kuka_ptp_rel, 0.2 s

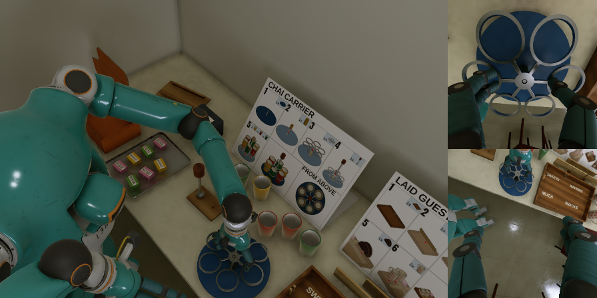R joints 1 121 34 141 -63 58 -96, 306 -206 1109, 33 26 -91, 90 -38 22, 126, tips 0 -75 146, 12 74 147, -12 74 147. L joints 67 26 -60 85 -116 91 26, 457 28 808, -1 -3 -100, 77 -64 1, 80, tips 0 51 146, 12 -47 147, -12 -46 147. Torso joints 481. Base. Camera 476 -507 1894, -6 64 -76, 99 11 1

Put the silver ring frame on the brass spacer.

L: PTP_REL {A1 -0.14, A2 -0.05, A3 -0.11, A4 -0.07, A5 -0.13, A6 -0.17, A7 -0.03}
L: GRIP(64.8)
